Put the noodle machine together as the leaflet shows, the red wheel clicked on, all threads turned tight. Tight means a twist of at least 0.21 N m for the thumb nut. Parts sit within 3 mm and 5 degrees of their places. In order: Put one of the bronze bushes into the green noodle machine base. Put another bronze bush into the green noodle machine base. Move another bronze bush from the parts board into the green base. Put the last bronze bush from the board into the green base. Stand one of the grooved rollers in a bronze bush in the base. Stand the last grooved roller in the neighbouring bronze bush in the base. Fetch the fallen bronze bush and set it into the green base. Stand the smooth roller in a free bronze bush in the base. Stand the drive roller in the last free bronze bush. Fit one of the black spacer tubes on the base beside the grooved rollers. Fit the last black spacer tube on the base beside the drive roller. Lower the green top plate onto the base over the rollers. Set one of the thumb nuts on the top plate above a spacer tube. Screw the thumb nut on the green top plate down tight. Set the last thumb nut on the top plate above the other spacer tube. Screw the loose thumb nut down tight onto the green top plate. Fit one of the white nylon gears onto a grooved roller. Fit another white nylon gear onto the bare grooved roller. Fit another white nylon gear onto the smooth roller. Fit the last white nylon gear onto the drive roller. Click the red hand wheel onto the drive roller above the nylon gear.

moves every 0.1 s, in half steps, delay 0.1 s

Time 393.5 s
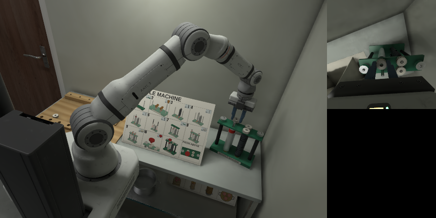C535 R597655459500600500583500444028e524552420

R500510500
R500508500
R500508500
R499506498
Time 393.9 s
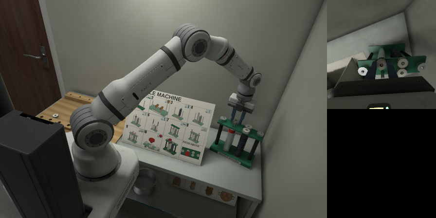C535 R597657459500600500583500444028e525553421

R499504498
hold
R500502500
R500502500500498500512
hold
